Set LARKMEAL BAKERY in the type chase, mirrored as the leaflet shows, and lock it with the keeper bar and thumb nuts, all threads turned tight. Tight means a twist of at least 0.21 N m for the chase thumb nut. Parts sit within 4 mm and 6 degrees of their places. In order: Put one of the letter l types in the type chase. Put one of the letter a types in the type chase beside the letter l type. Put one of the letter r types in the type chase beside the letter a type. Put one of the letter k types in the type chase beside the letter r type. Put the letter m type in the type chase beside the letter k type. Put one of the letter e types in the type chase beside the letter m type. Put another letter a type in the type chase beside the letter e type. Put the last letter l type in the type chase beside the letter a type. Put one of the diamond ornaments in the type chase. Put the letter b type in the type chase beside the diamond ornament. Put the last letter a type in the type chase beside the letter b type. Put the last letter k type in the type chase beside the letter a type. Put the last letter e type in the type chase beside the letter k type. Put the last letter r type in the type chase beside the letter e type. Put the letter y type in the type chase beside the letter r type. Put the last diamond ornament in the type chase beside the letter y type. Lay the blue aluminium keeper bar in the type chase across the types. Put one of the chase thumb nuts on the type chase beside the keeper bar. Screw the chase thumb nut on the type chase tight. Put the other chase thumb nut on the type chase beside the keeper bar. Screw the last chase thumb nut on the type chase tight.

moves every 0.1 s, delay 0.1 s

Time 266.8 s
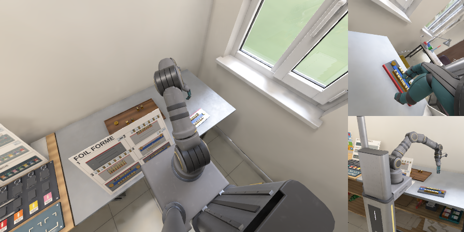C557 R512651389499600500585500447037t512515604i520565606m505564605e493570330 E466558

R419480505500447500500
R418487500500447500500
R420496493500446500500
R423503488500446500500
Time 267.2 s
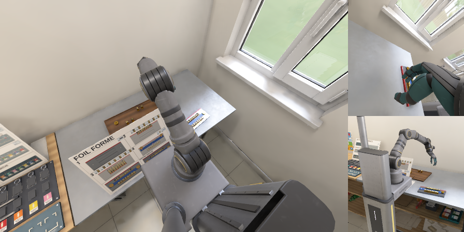C557 R485643391500600499600500506037t512515604i520565606m505564605e485564320 E466558

R428510483500446500500
R433514479500446501500
R437517477500446501500
R440519476500446501500
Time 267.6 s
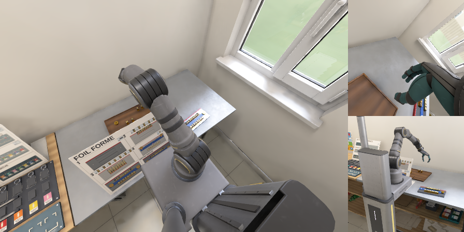C557 R460645386501600499576500564037t512515604i520565606m505564605e481560312 E466558

R443521475500446501500
R444522475500446501500
R446524474500446501500e498500498
R447525473500446501500
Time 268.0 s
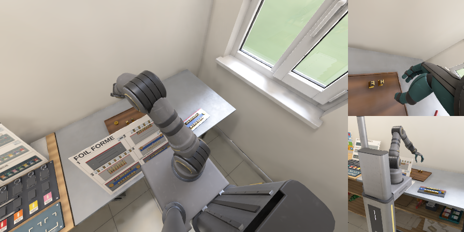C557 R440652378501600500523500597037t512515604i520565606m505564605e480558307 E466558

R449526473499447501500
R449526473499447501500
R450527473499446501500
R451529473499446501500
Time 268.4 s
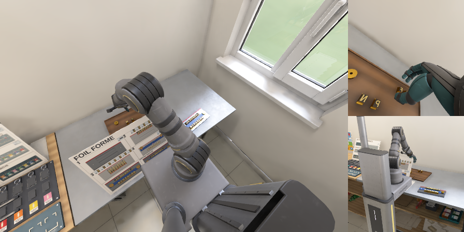C557 R421660368501600500461501592037t512515604i520565606m505564605e478560308 E466558

R452531473499446501500
R455530475499450501500
R463525482499460502500
R475520490499473503500
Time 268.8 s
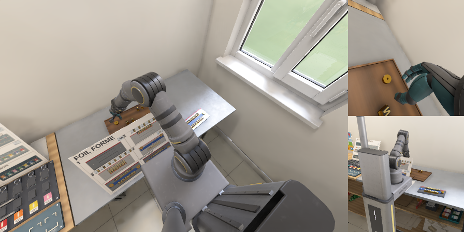C557 R405671357503600500414502551037t512515604i520565606m505564605e480571323 E466558

R487513497499486502500
R496507500
hold
R502500501500500501500
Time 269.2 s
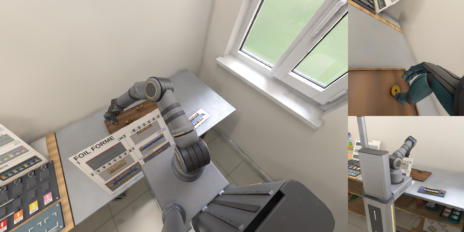C557 R398676354501600500404501528037t512515604i520565606m505564605e485583334 E466558

hold
hold
hold
hold
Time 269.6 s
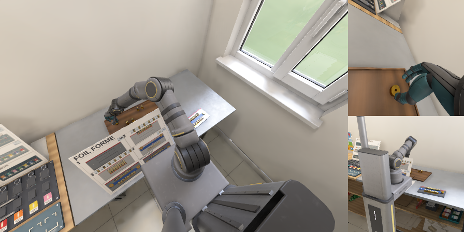C557 R398677354500600500404500528037t512515604i520565606m505564605e485583334 E466558

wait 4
R502503501
R502508502
R502516503
R501521503
R501520502
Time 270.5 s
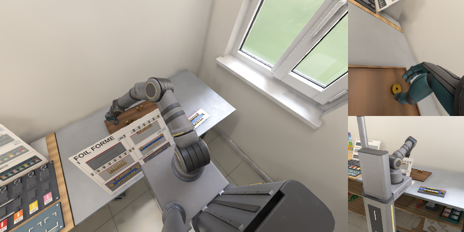C557 R398679355500600500404500528037t512515604i520565606m505564605e485584334 E466558

R501516501
R501509500500499500500
hold
hold
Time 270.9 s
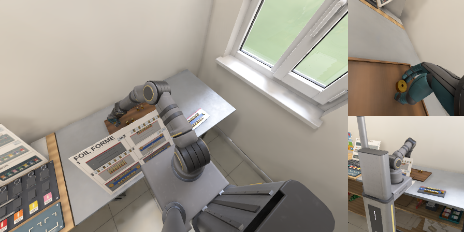C557 R399685355500600500404500528037t512515604i520565606m505564605e482587334 E466558

hold
Rt500503500i500496500m500497500
Rt500505500i500494500m500495500
hold
Rt500504500i500494499m500495500
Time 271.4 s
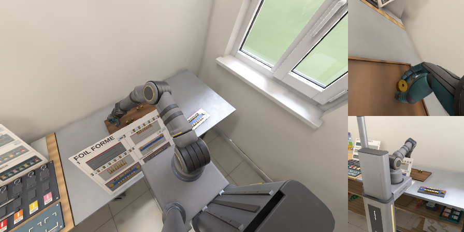C557 R399685355500600500404500527031t512518604i520561606m505561605e483588335 E466558

Rt500503500i500494499m500495500
Rt500503500i500494500m500495500
Rt500503500m500495500
Rt500499500i500501500m500495500
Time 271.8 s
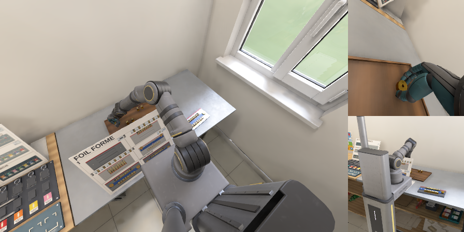C557 R399685355500600500404500527023t512520604i520555605m505556605e483588335 E466558

Rt500503499i499499499m500499499
Rt501508499i499497499m500498499
Rt501511498i499496499m500498498
Rt501507499i500497500m500498499
Rt500508498i500496499m500496499
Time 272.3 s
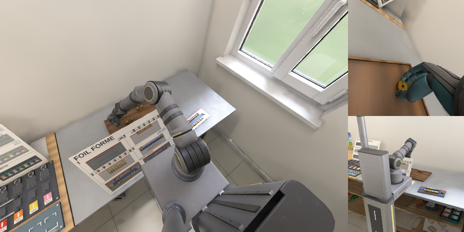C557 R399685355500600500404500527021t513522604i520555605m505556605e483588335 E466558

hold
Ri499495499m500495499
hold
R500498501t501509498
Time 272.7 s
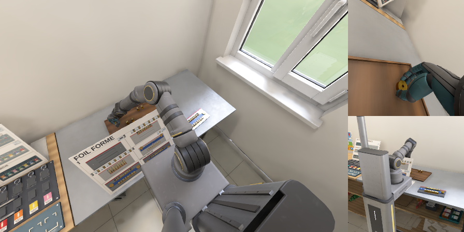C557 R399685355500600500404500527021t513521604i520554605m505555605e483588335 E466558

R500489501
R503479503500502500500
R517469512500512500500
R533467523500524499500t501510498m500495498
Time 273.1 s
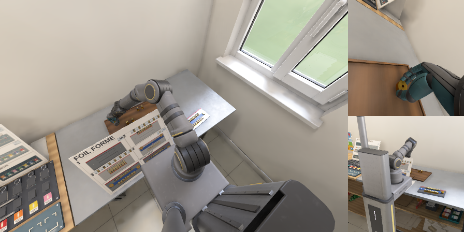C557 R399681356500600500404500528021t513521604i520554605m505555605e484587335 E466558

R548473534500535499500
R556481541500540499500t501511498i499495499
R561485545500545500500
R565485548500549500500
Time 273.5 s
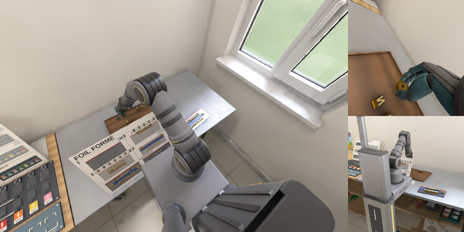C557 R414673367501600499421501562021t513522604i520554606m506555605e480570322 E466558

R567485547501553500500e486490472
R567486545501554500500
R565487540501554499500
R562487535501554499500
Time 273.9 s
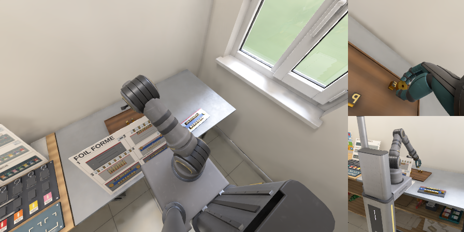C557 R436669382500600499470501595021t513522605i520554606m506555605e475566312 E466558

R558487527501554499500
R554486519501555499500
R546486505500555499500
R537485490500554499500
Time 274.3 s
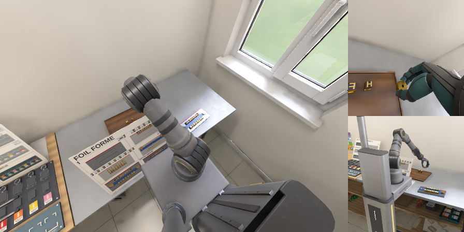C557 R455664391499600500532500595021t513522605i520554606m506555605e476565312 E466558

R530487475500554499500
R526490465500554499500
R527494462499554499500e497501498
R529499462499554499500e500502502
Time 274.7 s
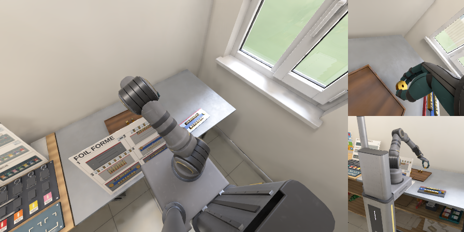C557 R466660383499600501582500558021t513522605i520554606m506555605e474565310 E466558

R532502464499554499500
R535505465499555499500
R537507466499555499500
R538509467499554499500
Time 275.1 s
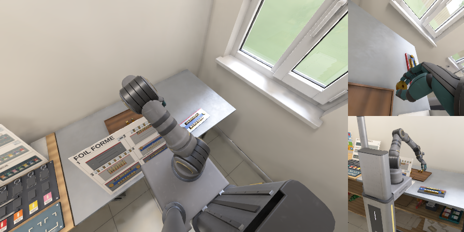C557 R476660371500600501600500498020t513522605i520554606m506555605e475566311 E466558

R539510468499554500500
R540510469499554500500
R541511470499554500500
R542512471499554500500
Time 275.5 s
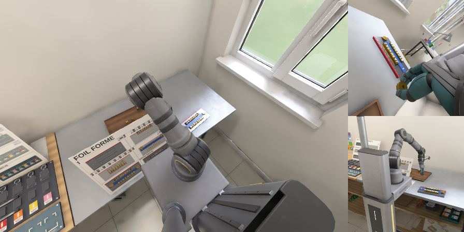C557 R489664361500600501580500440020t513522605i520554605m506555605e477566315 E466558

R542513471499554500500
R543513471499554500500
R542513472499553500500
R542514473500552500500
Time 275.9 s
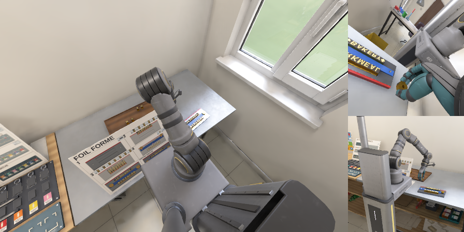C557 R504668351500600500529500404020t513522605i520554605m506555605e484565320 E466558

R535515478500544500500
R526517483500532500500
R515513490500518500500
R507508496500508500500t499510497m499494498
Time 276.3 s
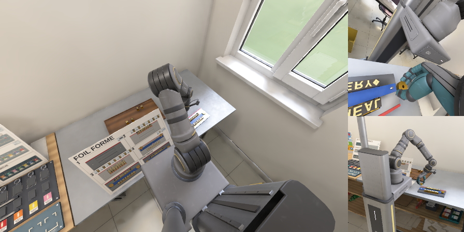C557 R515673343500600500480500402020t513522605i520554605m506555605e491566326 E466558

hold
hold
hold
hold
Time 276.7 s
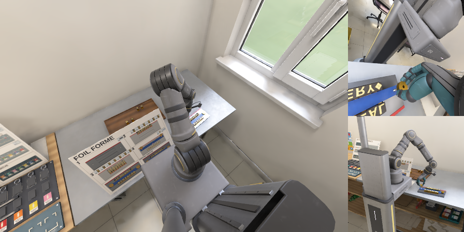C557 R516675343500600500476500403020t512522604i520553605m505555605e493567328 E466558

hold
R499500500
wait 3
R501505500
R502511501
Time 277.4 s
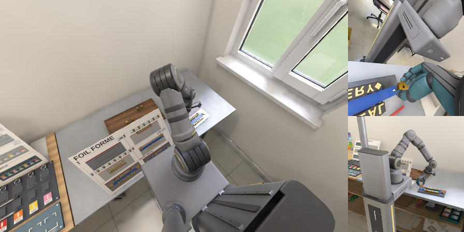C557 R516675343500600500476500403020t512522604i520553605m505555605e493567328 E466558

R502514501500501500500
R501511501
R500507500
R500504501
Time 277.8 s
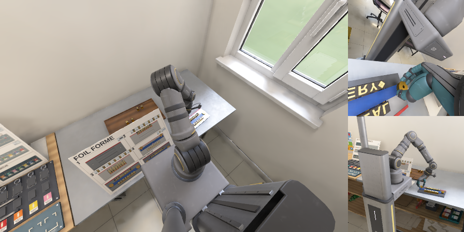C557 R516679343500600500475500403020t512522604i520553605m505555605e493570330 E466558

R500503500
hold
hold
R501500500
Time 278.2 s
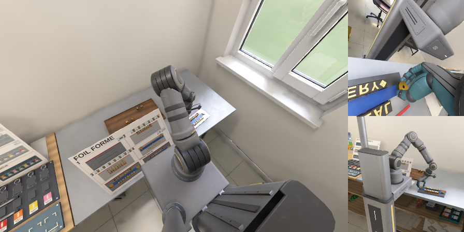C557 R516680343500600500475500403020t512522604i520553605m505555605e493571331 E466558

hold
R501500501
R500501501500502500500
R499501500500506500500
R499501500500514500500
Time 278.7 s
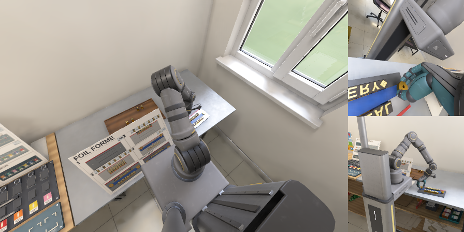C557 R516680343500600500475500403020t512522604i520553605m505555605e493571331 E466558

R500501499500522500500
R500501500500528500500
R500501499500530500500
R499500500500529500500t502510498
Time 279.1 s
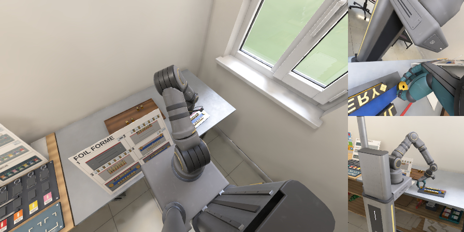C557 R516681343500600500455500411020t511522604i520553605m505555605e495571332 E466558

R499500500500526500500e502502502
R499500500500517500500
R500500500
hold
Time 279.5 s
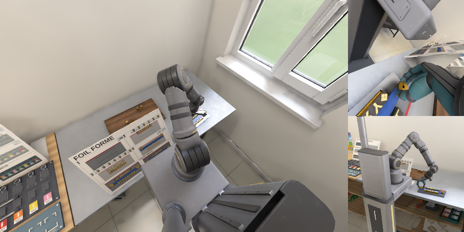C557 R516681343500600500430500429020t512522604i520553605m505555605e497571333 E466558

hold
Rt501508498i500497499m500496499
Rt500503500i500499500m500499500
Rt500499500i500501500m500501500
Rt500499500i500502500m500501500
Rt500498500i500502500m500502500
Rt500498500i500503500m500502500
Rt500494500i500507500m500506500
Rt501494500i500509500m500507500
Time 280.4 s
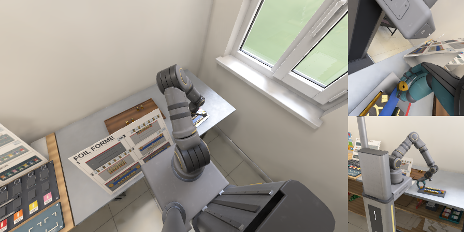C557 R516681343500600500429500430025t512519605i520555605m505558606e497572333 E466558

Rt501496500
hold
hold
hold
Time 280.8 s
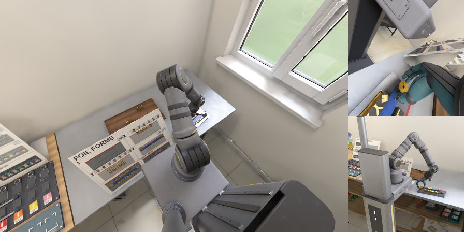C557 R516681343500600500429500430038t512514605i520564605m505564606e497572333 E466558

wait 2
R499500500500501500500
R498500500500502500500e496501500
R497499499500503500500e494501499
R496499499500504501500e493502499
R496499498e494501499
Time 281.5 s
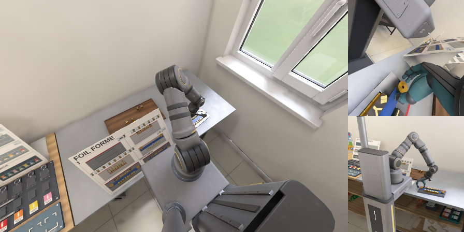C557 R515681342500600500427500431038t512514605i520564605m505564606e496572333 E466558

R496500498500503500500e495501499
R499500493500502500500e497498498
R501500488e499497497
R500499484
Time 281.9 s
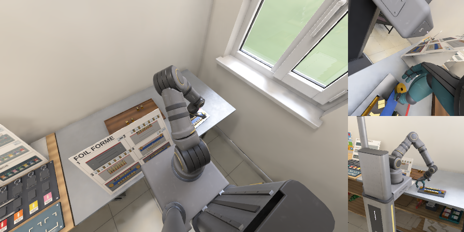C557 R514681341500600500425500434039t512513605i520564605m505564606e494572332 E466558

R496499484t501503500
R490500487t501505500
R485500491t501507500
R482500497t500509499
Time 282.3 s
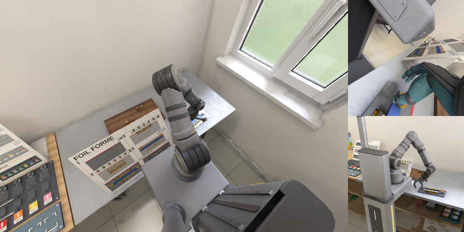C557 R513681336500600500425500434043t514509605i520564605m505564606e494570331 E466558

R481500503t498509499e489499495
R484500510t495508499e486506498
R489500516t492504499e481512500
R497500519t492500500e484515503
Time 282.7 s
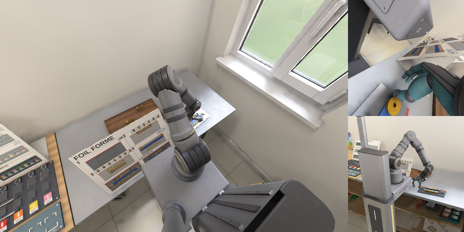C557 R508681337500600500425500434032t516520604i520564605m505564606e491570329 E466558

R504500518t495498500e490514505
R511500514t497495501e498511507
R515500509t501495501
R517500502t503494501
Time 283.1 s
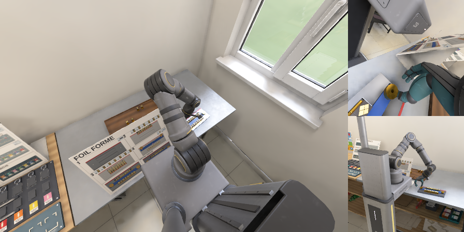C557 R509681342500600500425500434033t509519604i520564605m505564606e487575330 E466558

R516500496t504495501
R514500490t505495500
R510500485t507497500
R503499483t507500500
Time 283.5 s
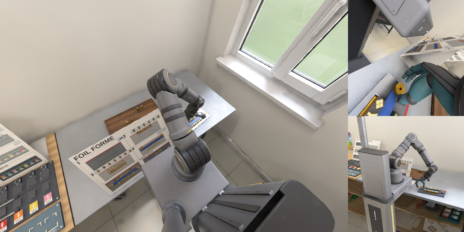C557 R514681341500600500425500434041t510511605i520564605m505564606e489576332 E466558

R496499483t505502500
R490500487t502503500
R486500491t500503500
R483500498t499503500
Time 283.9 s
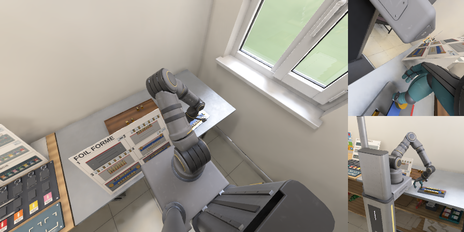C557 R513681336500600500425500434041t517511605i520564605m505564606e488574331 E466558

R482500504t497504500
R485500511t495503500
R490500516t492502500
R498500519t491499500
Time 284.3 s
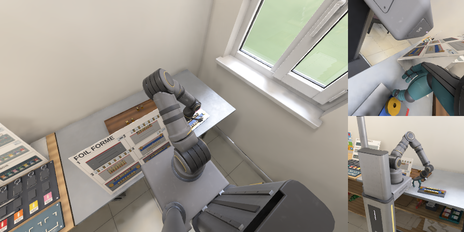C557 R508681337500600500425500434034t519518604i520564605m505564606e486573329 E466558

R505500519t491496500
R511501516t493493500
R515500511t496491500
R518500504t499490500
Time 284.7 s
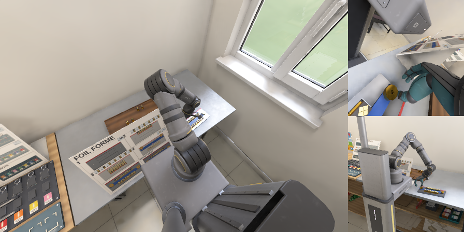C557 R509681342500600500425500434032t509520604i520564605m505564606e487575330 E466558

R517500497t501493500
R513500490t503495501
R508500486t504500501
R502500484t504503501
